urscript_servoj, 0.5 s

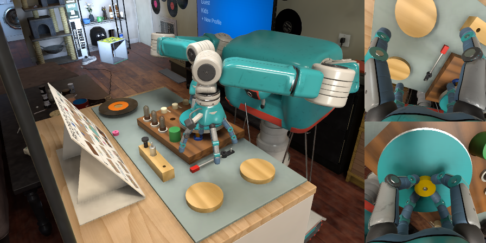R joints 106 30 -68 92 -78 96 -15, 423 -4 101, 0 0 -100, 19 -98 0, 30, tips 0 -22 123, 21 0 123, 0 22 123, -22 0 123. L joints 106 46 -74 68 -78 100 20, 573 190 138, 1 0 -100, 90 -44 1, 126, tips 0 73 123, 72 0 123, 0 -73 123, -72 0 123. Torso joints 273. Base. Camera 1015 682 584, -52 -70 -49, -78 62 -6
servoj([1.8524, 0.5248, -1.1916, 1.6108, -1.3565, 1.6748, -0.2610]) # right
rq_move(194) # right
set_thumb([0.000, -0.022, 0.123]) # right
set_index([0.021, 0.000, 0.123]) # right
set_middle([0.000, 0.022, 0.123]) # right
set_ring([-0.022, 0.000, 0.123]) # right
servoj([1.8439, 0.8106, -1.2880, 1.1950, -1.3579, 1.7414, 0.3494]) # left
rq_move(0) # left
set_thumb([0.000, 0.073, 0.123]) # left
set_index([0.072, 0.000, 0.123]) # left
set_middle([0.000, -0.073, 0.123]) # left
set_ring([-0.072, 0.000, 0.123]) # left
set_torso([0.273])
set_base([0.000, 0.000, 0.0000])

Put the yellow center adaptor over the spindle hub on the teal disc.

servoj([1.8520, 0.5229, -1.1933, 1.6126, -1.3582, 1.6735, -0.2581]) # right
rq_move(177) # right
set_thumb([0.000, -0.025, 0.123]) # right
set_index([0.027, 0.000, 0.123]) # right
set_middle([0.000, 0.025, 0.123]) # right
set_ring([-0.025, 0.000, 0.123]) # right
set_thumb([0.000, 0.072, 0.124]) # left
set_index([0.073, 0.000, 0.124]) # left
set_ring([-0.073, 0.000, 0.124]) # left
